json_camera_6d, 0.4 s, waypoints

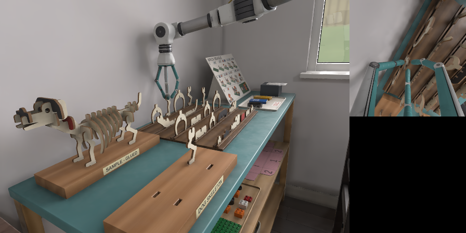R -32 -96 1115, 5 96 29, 85 11 -52, 23, tips 0 -18 199, 16 9 200, -16 9 200. Base. Camera 342, -5 -96 -29
{"arm": {"position": [-0.032, -0.096, 1.115], "rotation": [0.525, -0.270, 0.807, 0.849, 0.109, -0.516], "gripper": 0.023, "thumb": [0.000, -0.018, 0.199], "index": [0.016, 0.009, 0.200], "middle": [-0.016, 0.009, 0.200]}, "base": [0.000, 0.000, 0.000]}

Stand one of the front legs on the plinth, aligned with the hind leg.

{"arm": {"position": [-0.032, -0.093, 1.117], "rotation": [0.518, -0.272, 0.811, 0.854, 0.109, -0.509], "gripper": 0.024, "thumb": [0.000, -0.018, 0.199], "index": [0.015, 0.010, 0.199], "middle": [-0.015, 0.009, 0.200]}, "base": [0.000, 0.000, 0.001]}
